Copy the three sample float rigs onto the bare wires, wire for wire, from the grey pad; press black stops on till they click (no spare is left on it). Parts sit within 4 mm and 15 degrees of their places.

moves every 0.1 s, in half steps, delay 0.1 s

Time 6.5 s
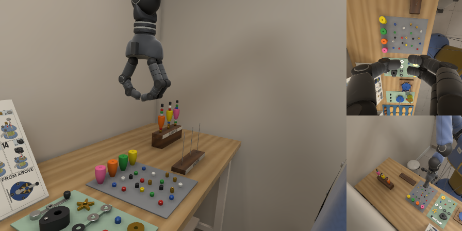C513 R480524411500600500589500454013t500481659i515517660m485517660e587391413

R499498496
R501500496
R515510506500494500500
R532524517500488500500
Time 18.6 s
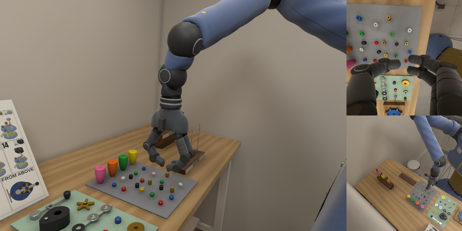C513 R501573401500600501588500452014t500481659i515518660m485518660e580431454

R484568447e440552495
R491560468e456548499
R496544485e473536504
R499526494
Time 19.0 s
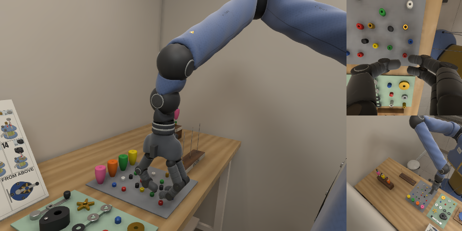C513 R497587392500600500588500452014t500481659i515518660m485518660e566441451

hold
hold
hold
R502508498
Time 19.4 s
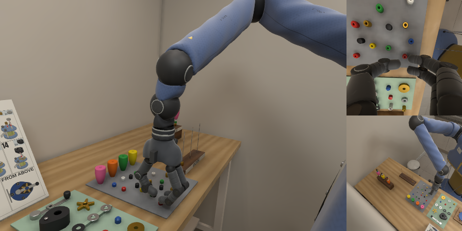C513 R497589391500600500588500452014t500481659i515518660m485518660e565443452

R502518498
R502522498500498498500
R500522498
R500516498500500500500
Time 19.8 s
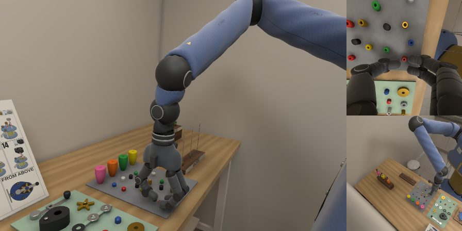C513 R498593392500600500588500453014t500481659i515518660m485518660e564446452

R500510498
hold
hold
R499498496
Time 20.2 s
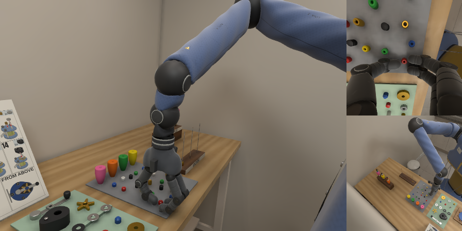C513 R498595392500600500588500453014t500481659i515518660m485518660e563448453

hold
Rt500505500i500496500m500496500
R500498498t500506500i500495500m500495500
Ri500495500m500495500
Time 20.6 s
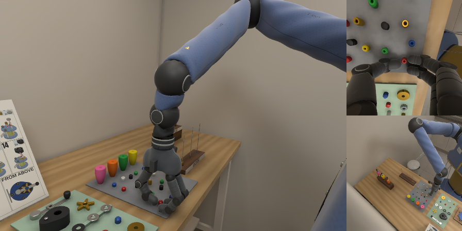C513 R498595392500600500588500453010t500483659i515516660m485516660e562448453

Rt500504500i500495500m500495500
Rt500498500i500500499m500495500
Ri500501499m500495499
Rt500501499i500498499m500500499
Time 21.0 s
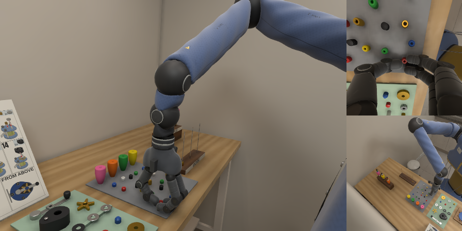C513 R498595392500600500588500453004t500485659i515514660m485510660e563448453

R500490498
R500478498
R500462498
R500446502e523462494
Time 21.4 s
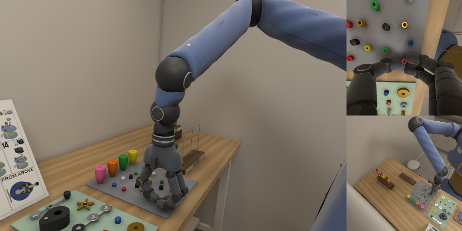C513 R498592392500600500588500453004t500485659i515513660m485510659e564447453

R503428517e541450496
R507416532e558446505
R513418547e569450513
R517424557
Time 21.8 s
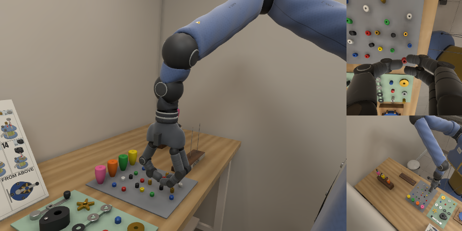C513 R499577397500600500588500453004t500485659i515513660m485510659e573436452

R520432568
R521436574
R522444576
R522448578e569474511
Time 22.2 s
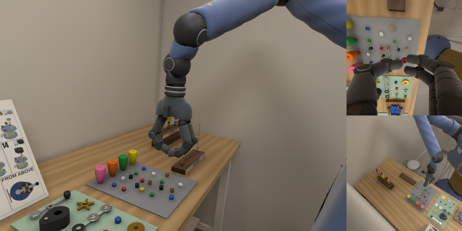C513 R504562413500600500588500453004t500485659i515513660m485510659e589427456

R523454583e566476508
R525458585
R525462587
R525468587
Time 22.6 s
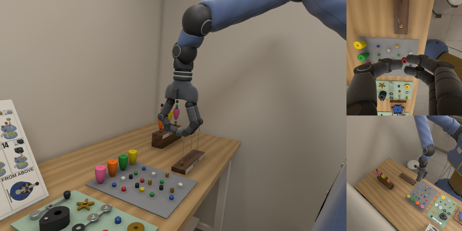C513 R510553431500600500588500453004t500485659i515513660m485510659e605422458

R524476579
R522486566e533498507
R512500542e515500504
R503510519
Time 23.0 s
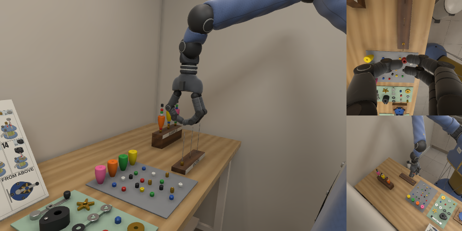C513 R515549448500600499588500453004t500485659i515513660m485510659e616421461

R499510504
R500502498
hold
hold
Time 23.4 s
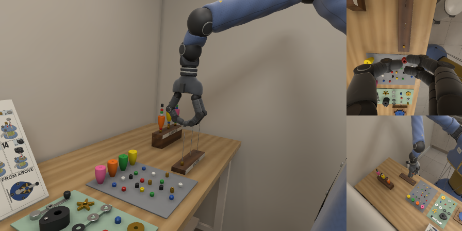C513 R515551450500600500588500453004t500485659i515513660m485510659e616422461

R499516496
R499532496
R498534498
R498524498
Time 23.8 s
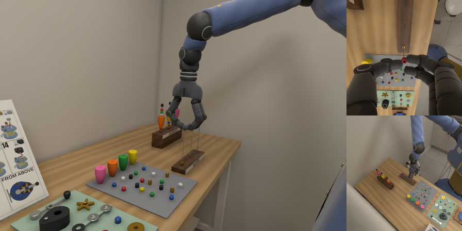C513 R515555450500600500588500453004t500485659i515513660m485510659e615424462

R501520496
R501524496
R501542496
R501560496e481536519
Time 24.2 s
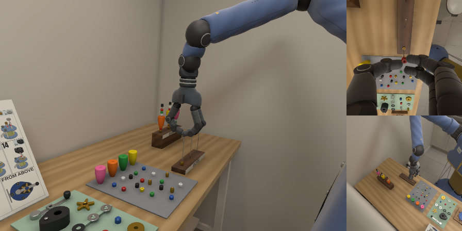C513 R515561450500600500588500453004t500485659i515513660m485510659e613427464

R498576498e476542521
R499578496e476548523
R501562496e483542520
R501538496
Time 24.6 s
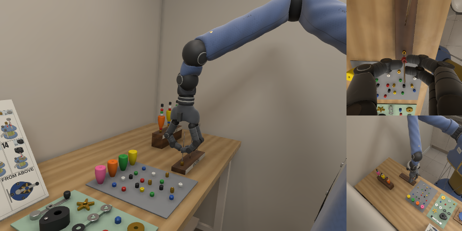C513 R515578450501600500588499453004t500485659i515513660m485510659e608436468

R501516496
hold
hold
Rt500501499
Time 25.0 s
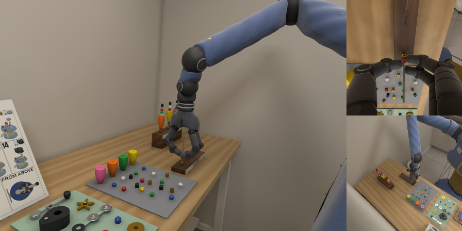C513 R515581450500600500588500453004t500485659i515513660m485510659e606439470

Rt500501500i500499500
Rt500499500i500501500m500501500
Rt500498500i500502500m500503500
Rt500496500i500504500m500504500
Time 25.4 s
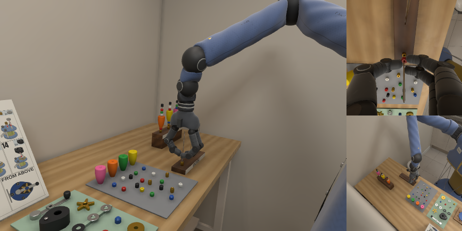C513 R515581450500600500588500453005t500484659i515514661m485511659e606439470

Rt500495500i500505500m500505500
Rt500489501i500511500m500513501
Rt500485501i500515500m500517501
Rm500514500
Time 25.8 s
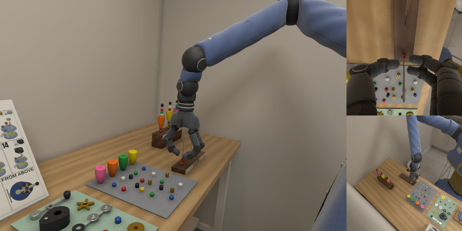C513 R515581449500600500588500453023t500475660i515522661m485521660e606439470

Rt500494500
hold
Rt500500499i500501499m500501500
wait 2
R500494498
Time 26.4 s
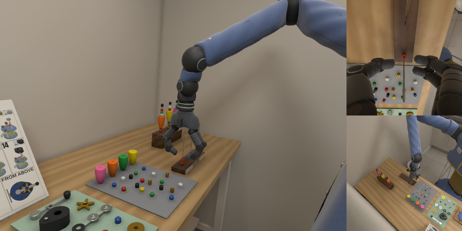C513 R515581450500600500588500453042t500467659i515532660m485531660e606439470

R500480498
R499462496
R499442496
R500426498e521460483
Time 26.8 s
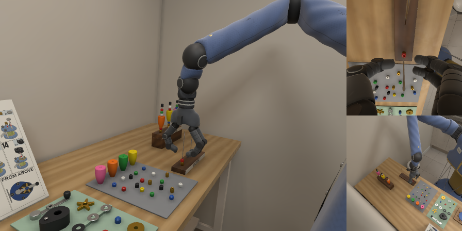C513 R515577449500600500588500453042t500467659i515532660m485531660e608437469

R500412498e526452478
R495406495e522452475
R473418490e498464473
R448442482e466476472
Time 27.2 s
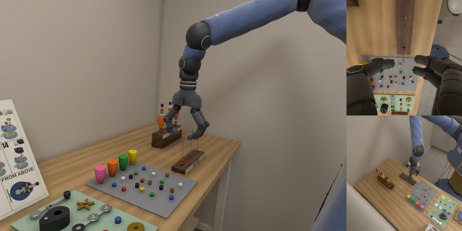C513 R515560449500600500588500453042t500467659i515532660m485531660e613427464

R423476472e433496477
R408500467e414510480
R406516465e408520481
R408520465e410526480
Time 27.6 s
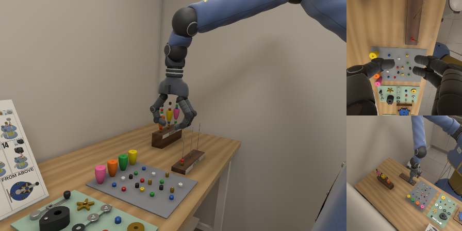C513 R500553444500600500588500453042t500467659i515532660m485531660e600424458

R408522465e412530478
R410526466e413534476
R410532466e413536474
R412536466
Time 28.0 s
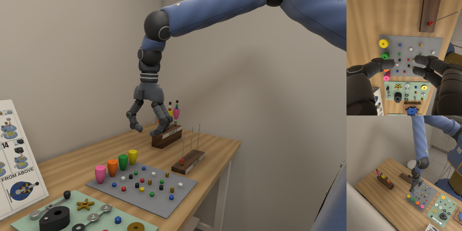C513 R480558438501600500588499453042t500467659i515532660m485531660e580429452

R414544468
R420548469
R435554476
R454554481
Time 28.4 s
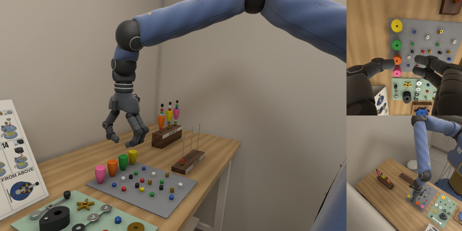C513 R461568431501600500588499453042t500467659i515532660m485531660e561439446

R476544488
R493532495
R500516498
hold
